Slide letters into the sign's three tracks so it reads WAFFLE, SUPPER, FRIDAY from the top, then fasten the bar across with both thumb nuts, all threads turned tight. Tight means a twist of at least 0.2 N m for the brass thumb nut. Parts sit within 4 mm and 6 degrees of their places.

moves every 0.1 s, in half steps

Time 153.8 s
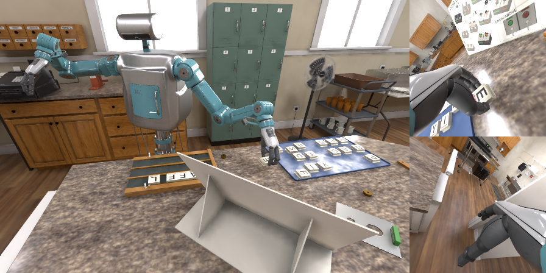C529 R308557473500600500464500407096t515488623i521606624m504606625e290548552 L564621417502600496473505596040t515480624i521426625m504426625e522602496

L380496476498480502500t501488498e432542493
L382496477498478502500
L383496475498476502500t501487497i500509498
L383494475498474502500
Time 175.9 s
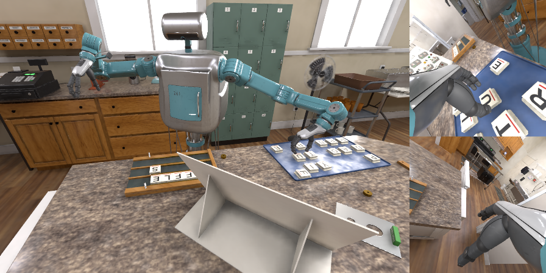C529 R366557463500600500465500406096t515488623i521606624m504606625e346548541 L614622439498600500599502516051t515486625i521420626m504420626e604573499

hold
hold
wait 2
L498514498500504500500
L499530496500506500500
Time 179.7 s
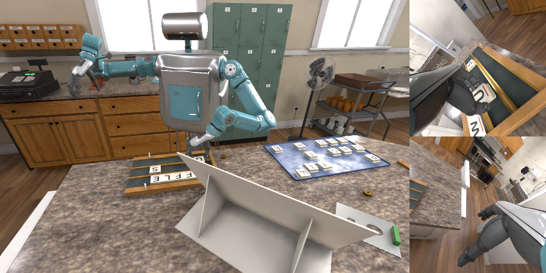C529 R366557463500600500465500406096t515488623i521606624m504606625e346548541 L489620417500600493599501516040t515481624i521426625m504426625e572596461

L380498476496500501500
L382498479
L382500479496498499500
L382500479496498499500
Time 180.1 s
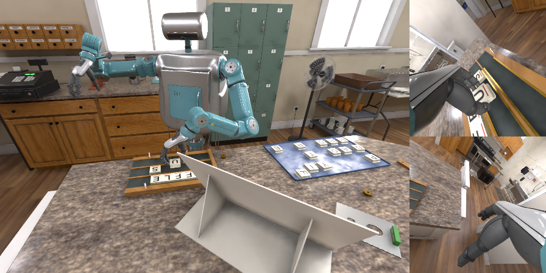C529 R366557463500600500465500406096t515488623i521606624m504606625e346548541 L464620413500600491599501516040t515481624i521426625m504426625e548599451

L382500479
L382500479496500501500
L382502479e405468472
L386502479498498502500e409462475
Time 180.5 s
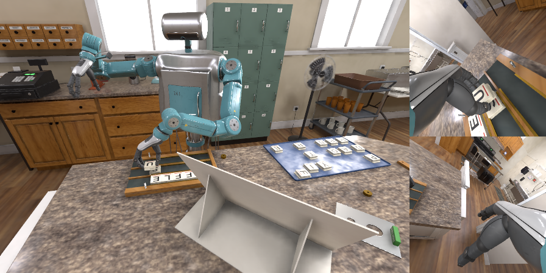C529 R366557463500600500465500406096t515488623i521606624m504606625e346548541 L438620409501599489599501516040t515481624i521426625m504426625e526595445

L410500481
L437500488498498502500
L469500493
L492502497498500500500
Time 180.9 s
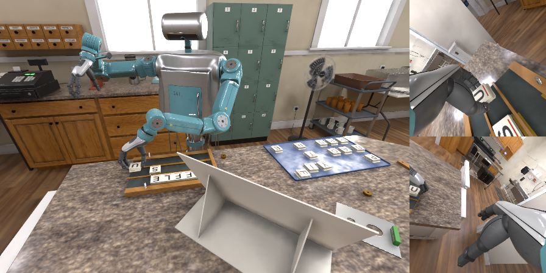C529 R365557463500600500465500406096t515488623i521606624m504606625e346548541 L426620407500599488598502518040t515481624i521426625m504426625e513590444

hold
hold
hold
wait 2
L500516498500502502500
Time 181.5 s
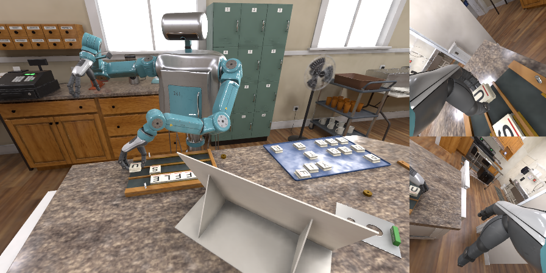C529 R366557463500600500465500406096t515488623i521606624m504606625e346548541 L427620407500599488598502517040t515481624i521426625m504426625e513590444

L500530498502504502500
L500530498
L502522500
L501514508
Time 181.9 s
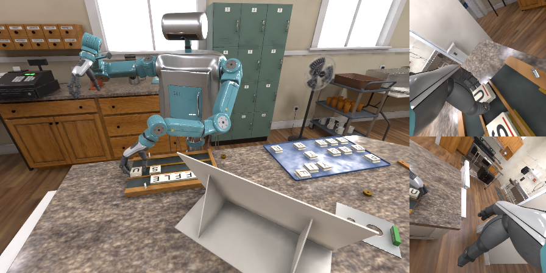C529 R366557463500600500465500406096t515488623i521606624m504606625e346548541 L427626407499599489599502516040t515481624i521426625m504426625e514591445

L502508512502500500500
L507506507512500502500
L514508502520500503500
L520508501518500503500t502488498i501509499m500504499
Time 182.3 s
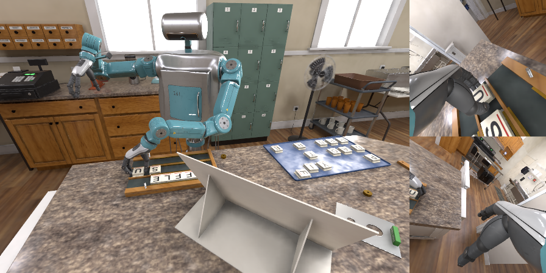C529 R366557463500600500465500406096t515488623i521606624m504606625e346548541 L429627408498600497599503516039t515480624i520426625m504426625e515592445

L526506502510500502500
L534506504
L542504505t501491499i500507499
L547502508501498496500t500497500i500502500m500501500
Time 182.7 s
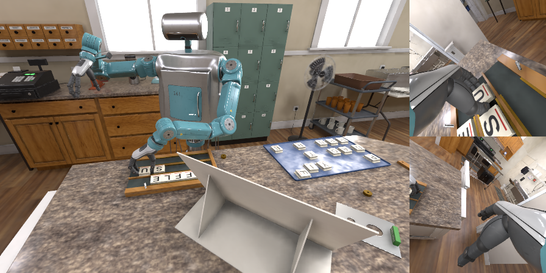C529 R366557463500600500465500406096t515488623i521606624m504606625e346548541 L436627409497600500599503516040t516481624i521426626m504426625e520594445

L547498510501498494500t499500500i500499500m500499500
L541498509501498496500t500501500i500498500m500498500
L533500507t500502500i500498500m500498500
L526498504t500502500i500498500m500498500
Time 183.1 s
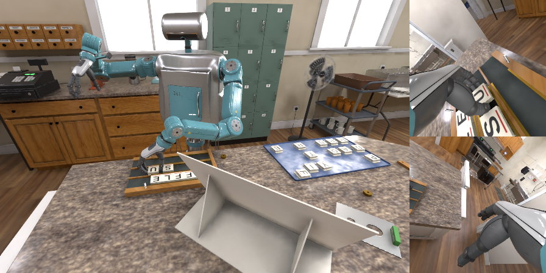C529 R366557463500600500465500406096t515488623i521606624m504606625e346548541 L444627410500600500598500518044t515483624i521424626m504424625e528596446

L518498503t500504500i500497500m500496500
Lt500503500i500497500m500497500
L502500500
hold
hold
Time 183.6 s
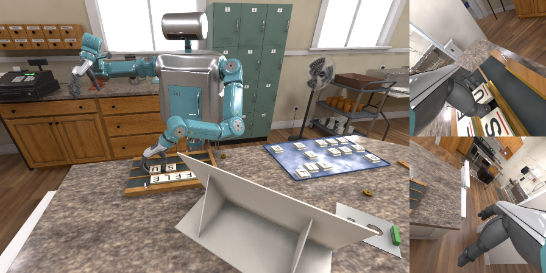C529 R366557463500600500465500406096t515488623i521606624m504606625e346548541 L446627411500600500598500518050t515486625i522421626m504420625e530597446

L500488500t500501500i500499500
L502474500
L518464503
L539464506
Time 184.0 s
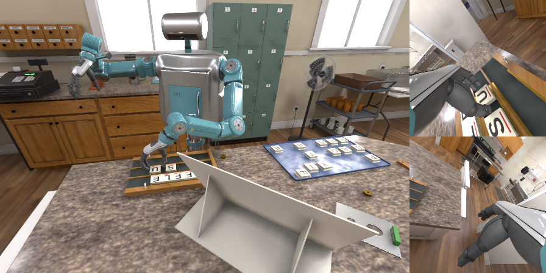C529 R365557463500600500465500406096t515488623i521606624m504606625e346548541 L447622411500600500598500518051t515486625i522420626m504420625e531596445

L574478508
L601494513
L617500515
L621502516
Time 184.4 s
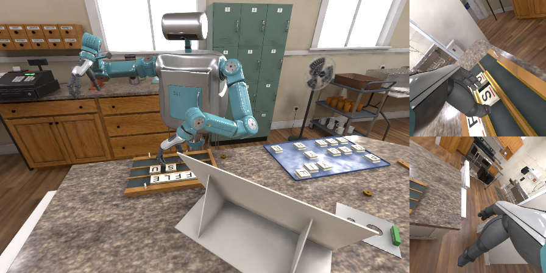C529 R366557463500600500465500406096t515488623i521606624m504606625e346548541 L467619413499600500598501518051t515486625i522420626m504420625e549597448

L621504516
L619504516
L619502516
L621502516
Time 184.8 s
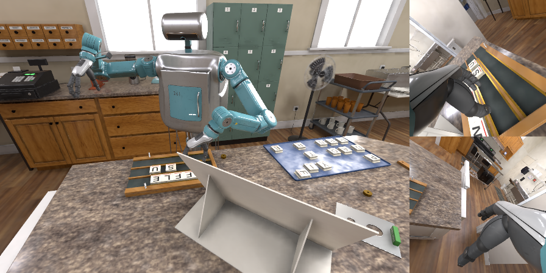C529 R366557463500600500465500406096t515488623i521606624m504606625e346548541 L493620416499600500598501518051t515486625i522420626m504420625e573593457

L621502516502498498500e597454561
L619504514e589448563
L619504514e582440566
L619502516e570442568
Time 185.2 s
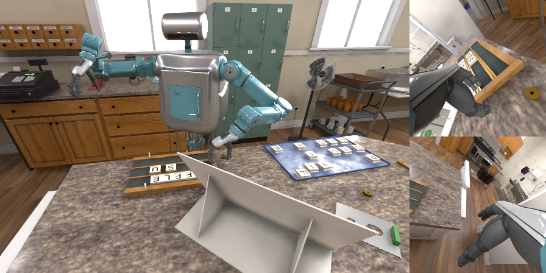C529 R366557463500600500465500406096t515488623i521606624m504606625e346548542 L516620419499600500598501519051t515486625i522420626m504420625e593581471

L619502516e551460573
L619504516e530484574
L621504516
L621504516
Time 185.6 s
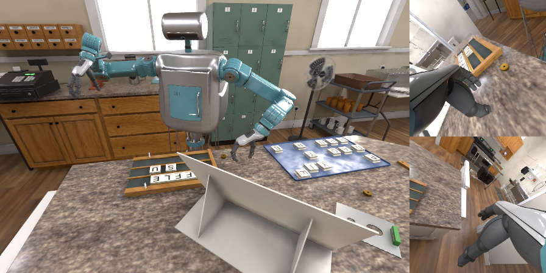C529 R366557463500600500465500406096t515488623i521606624m504606625e346547542 L545620422499600500598501518051t515486625i522420626m504420625e601576487

L621504516500498498500
L621504516
L621504516
L621506516
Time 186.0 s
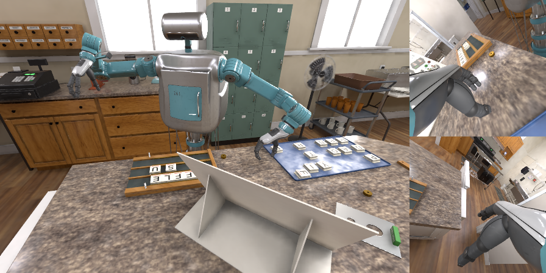C529 R366557463500600500465500406096t515488623i521606624m504606625e346547542 L571620425499600499598501519051t515486625i522420626m504420625e602577496

L621506516
L621504518
L621504518
L621506516
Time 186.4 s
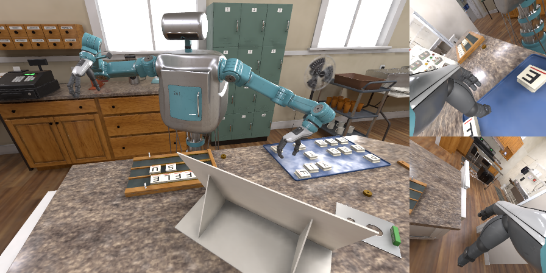C529 R366557463500600500465500406096t515488623i521606624m504606625e346547542 L596621428499600499598501519051t515486625i522420626m504420625e603574497

L621506516e513468470
L615506517502498498500e513464460
L593504513e509466455
L563504510
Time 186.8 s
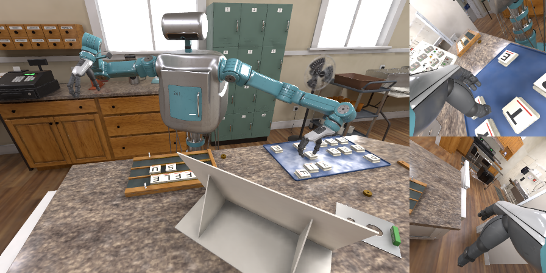C529 R366557463500600500465500406096t515488623i521606624m504606625e346548541 L620621430499600499598501520051t515486625i522420626m504420625e605567488

L533504507
hold
hold
hold
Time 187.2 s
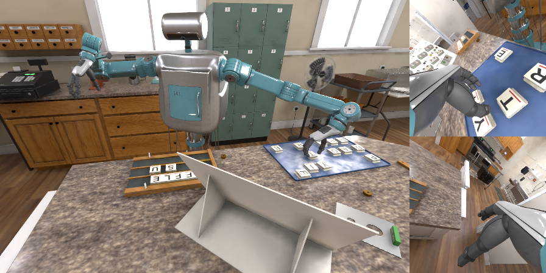C529 R366557463500600500465500406096t515488623i521606624m504606625e346548541 L624621431500600500598500520051t515486625i522420626m504420625e605565486

hold
hold
L500502502
hold
L500502500
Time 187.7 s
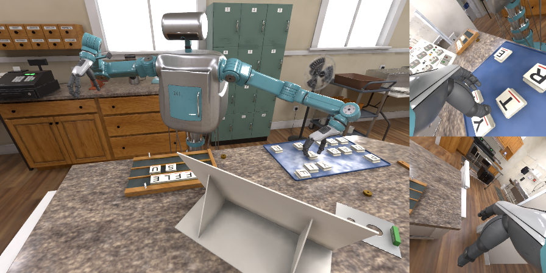C529 R366557463500600500465500406096t515488623i521606624m504606625e346548541 L624622432500600500598500520051t515486625i522420626m504420625e605566486

hold
hold
hold
B498505500
B494515500
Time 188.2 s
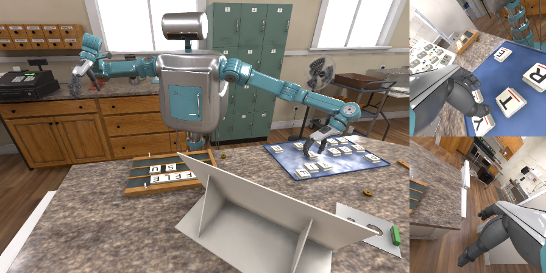C529 R366558463500600500465500406096t515488623i521606624m504606625e347548541 L625621431500600500598500520051t515486625i522420626m504420625e606566486

B489526500
B485536501
B481544501
B479550501
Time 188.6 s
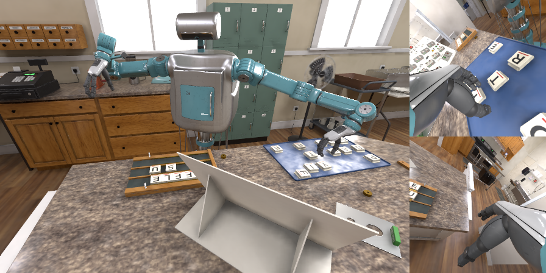C529 R385557463500600500465500406096t515488623i521606624m504606625e363548542 L644622433500600500598500520051t515486625i522420626m504420625e622566487

B477555501
B475558501
B475559501
B476558501
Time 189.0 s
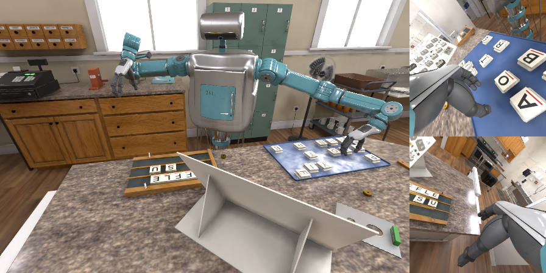C529 R414557464500600500465500406096t515488623i521606624m504606625e391548543 L673622434500600500598500521051t515486625i522420626m504420625e650566488

B477556501
B479551501
B481544501
B485536500
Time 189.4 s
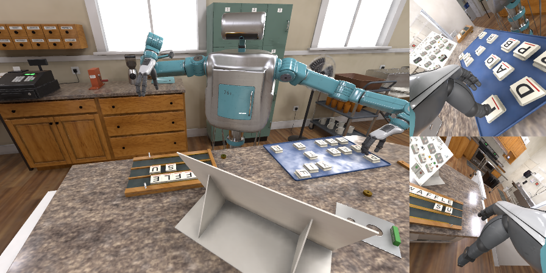C529 R438557465500600500466500406096t515488623i521606624m504606625e416548543 L697622436500600500598500521051t515486625i522420626m504420625e675566490

B489526500
B493516500
B497507500
hold
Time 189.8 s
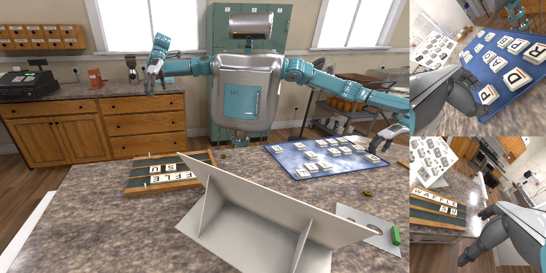C529 R445557465500600500466500406096t515488623i521606624m504606625e425548544 L704622436500600500598500521051t515486625i522420626m504420625e684566490

hold
hold
hold
hold
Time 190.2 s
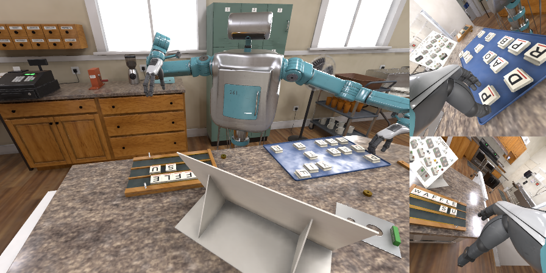C529 R444557465500600500466500406096t515488623i521606624m504606625e424548544 L703622436500600500598500521051t515486625i522420626m504420625e684566490

hold
hold
L494502499
L488504498500500502500
L484504497499500504500
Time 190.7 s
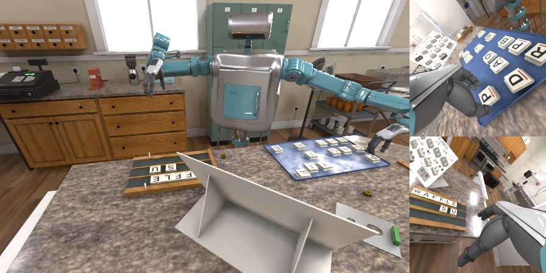C529 R444557465500600500466500406096t515488623i521606624m504606625e425548544 L702622436500600500598500521051t515486625i522420626m504420625e684566491

L484504497
L492502499500502502500
L498502500
hold
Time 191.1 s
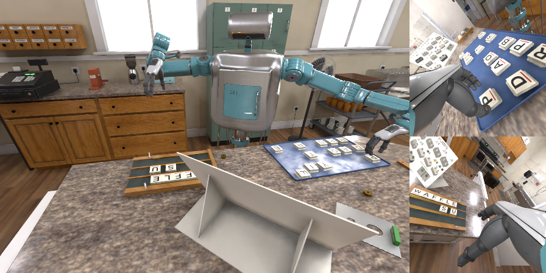C529 R444557465500600500466500406096t515488623i521606624m504606625e425548544 L700623435498600500598502520051t515486625i522420626m504420625e683567491

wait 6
L500498500
hold
hold
hold
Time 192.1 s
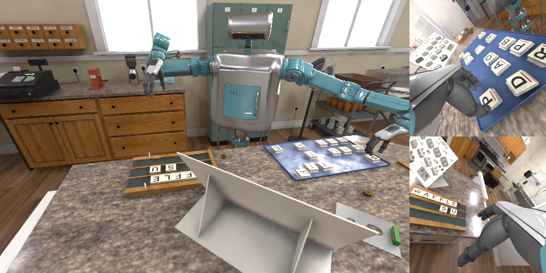C529 R444557465500600500466500406096t515488623i521606624m504606625e425548544 L700623435498600500598502520051t515486625i522420626m504420625e683567491

L500514500500498500500
L500528500
L500534500500498500500
L500530500t500497500i500503500m500503500
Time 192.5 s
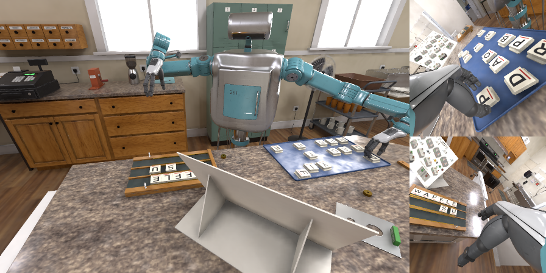C529 R444557465500600500466500406096t515488623i521606624m504606625e425548544 L700627435498600500598502521051t515486625i522420626m504420625e683569490

L500524500t500495500i500506500m500505500
L500516500t500495500m500505500
L500508500t500495500i500505500m500505500
Lt500496499i499505499m500502499
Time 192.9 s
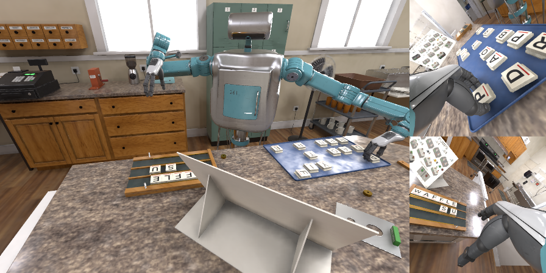C529 R444557465500600500466500406096t515488623i521606624m504606625e425548544 L700631435498600500598502521042t515482625i522425626m504425626e682570489

Lt501484497i499511497m500505498
L500500500t502474493i499517495m500508497
L500492500t502475494i500516496m500507498
L500480500m500508498
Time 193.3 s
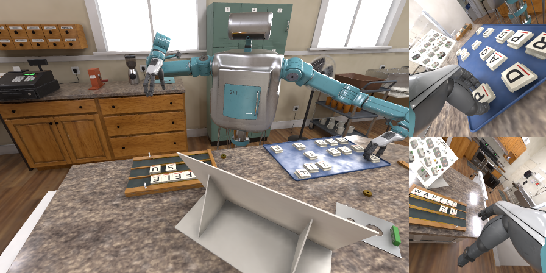C529 R444557465500600500466500406096t515488623i521606624m504606625e425548544 L700630435498600500598502521039t515480624i521427625m504427625e682570490

L500466500t502478495i500515497m500507499
L500456500500500498500t501480496i499513498m500506499
L498460500t501482497i499512498
L498472500501500496500t501485497i499510498m500505499
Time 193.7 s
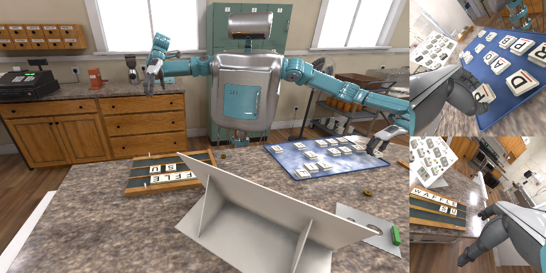C529 R444557465500600500466500406096t515488623i521606624m504606625e425548544 L700622435499600500598501521039t515481624i521427626m504427625e683568492

L500486500t501487498i500509498m501504499
Lt501489498i500507498m501503499
L500498500t501491499i500507499
Li500506499
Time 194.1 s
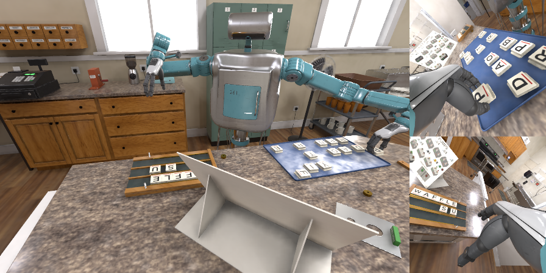C529 R444557465500600500466500406096t515488623i521606624m504606625e425548544 L700621435500600500598500521040t515481624i521427625m505426625e684568493

Lt501489498i500507499 B501499500
B504493498
B511482495
Lt501488498i499508499 B518470491
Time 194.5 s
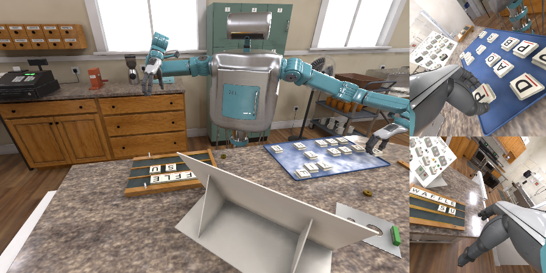C529 R441557466499600500465500406096t515488623i521606624m504606625e421548544 L696621434500600500598500521040t515481624i522427625m505426625e679568491

Lt501487498 B525461488
Li499509498 B529454487
B530451486
Lt501488498i500508498 B529452486
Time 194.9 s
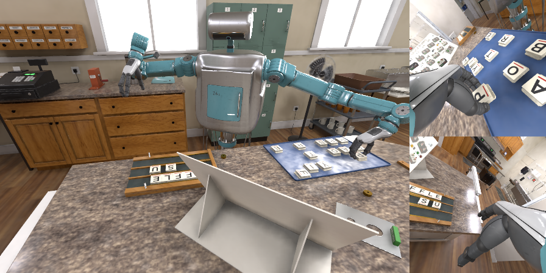C529 R415557465500600500461500408096t515488623i521606624m504606625e399548545 L668621424500600500599500517040t515481624i521427625m505426625e655568482

B527456487
B523463489
Lt501486497i499509498m499504499 B516474492
B509486496
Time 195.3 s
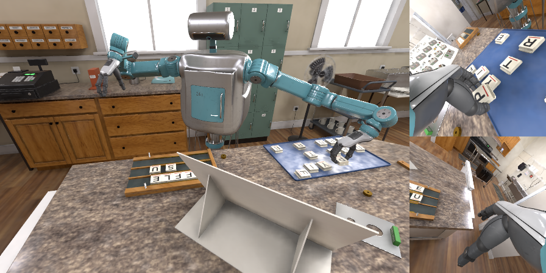C529 R392558467500600500458500409096t515488623i521606624m504606625e380548547 L645620416501600500599499513039t515481624i521427625m504426625e634567475

hold
Lt502486497i500510498
Lt502485497m501505499
hold
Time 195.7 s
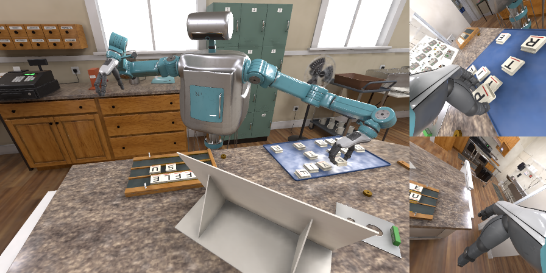C529 R392557467500600500458500409096t515488623i521606624m504606625e379548547 L644621416500600500599500513039t515481624i521427625m504426625e633568475

Lt501485497
hold
hold
hold
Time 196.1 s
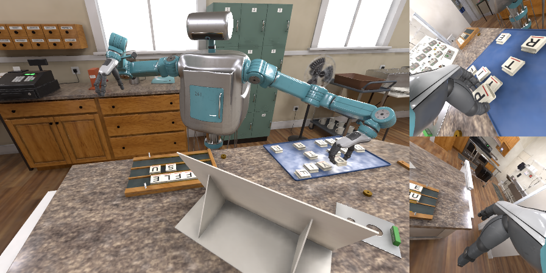C529 R392557467500600500458500409096t515488623i521606624m504606625e379548547 L644620416500600500599500513039t516481624i521427625m504427625e633568475

hold
L476500498
L448500497
L413500498498500500500
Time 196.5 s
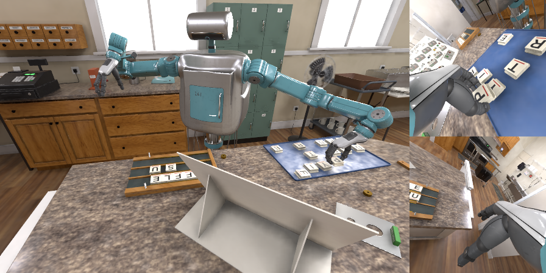C529 R392557467500600500458500409096t515488623i521606624m504606625e379548547 L639620416501600500599500513039t516481624i521427625m504427625e632570477

L387498496
L375498494498498502500
L371500493e490524523
L371500495498500502500e492518513
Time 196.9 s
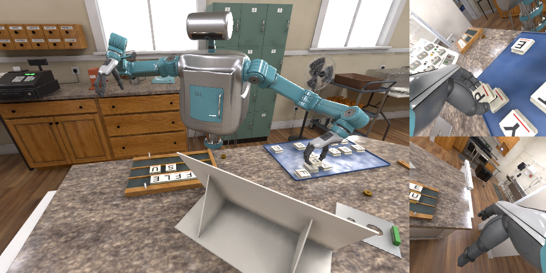C529 R392557467500600500458500409096t515488623i521606624m504606625e379548547 L613620415501600498599499514039t516481624i521427625m504427625e630576484

L371500495498500502500e491516503
L371500493e491514490
L371500493497500504500e491510478
L371498493497500504500t500486497
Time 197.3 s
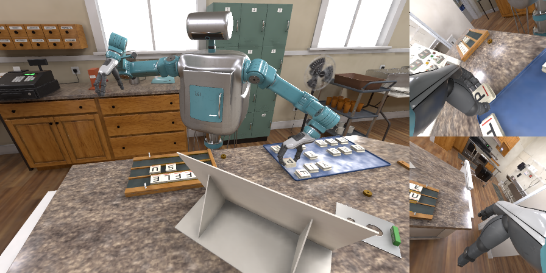C529 R392557467500600500458500409096t515488623i521606624m504606625e379547547 L586620414501600497599499514039t516481624i521427625m504427625e629579482

L371498493498498502500
L373500493498498502500
L373500493496500501500
L371498493
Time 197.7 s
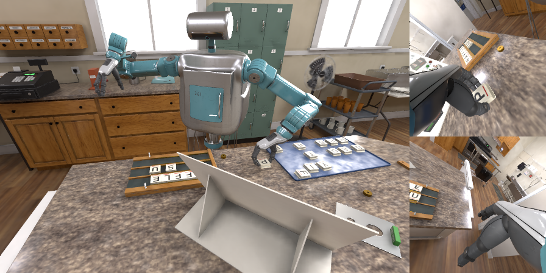C529 R392557467500600500458500409096t515488623i521606624m504606625e379547547 L558620413501600495599499515039t515481624i521427625m504427625e626578470

L371498493e454526422
L374500491497498504500e430552430
L372500491e411564437
L372500491496500501500e396562440
